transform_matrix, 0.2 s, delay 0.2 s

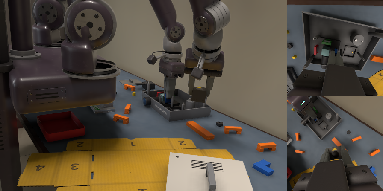R 367 -213 138, 29 37 -88, 78 -63 -1, 36. L 418 1 52, 0 0 -100, -9 -100 -1, 5. Base. Camera -152 -794 360, 48 82 -31, 87 -49 6
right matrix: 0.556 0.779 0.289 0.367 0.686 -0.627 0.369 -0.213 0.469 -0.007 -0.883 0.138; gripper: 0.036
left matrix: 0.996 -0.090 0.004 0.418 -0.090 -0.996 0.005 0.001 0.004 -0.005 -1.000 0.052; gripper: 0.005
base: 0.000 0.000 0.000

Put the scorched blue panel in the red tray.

right matrix: 0.556 0.779 0.289 0.367 0.687 -0.627 0.368 -0.213 0.467 -0.006 -0.884 0.138; gripper: 0.026
left matrix: 0.995 -0.099 -0.001 0.391 -0.099 -0.995 0.002 0.014 -0.001 -0.002 -1.000 0.125; gripper: 0.000
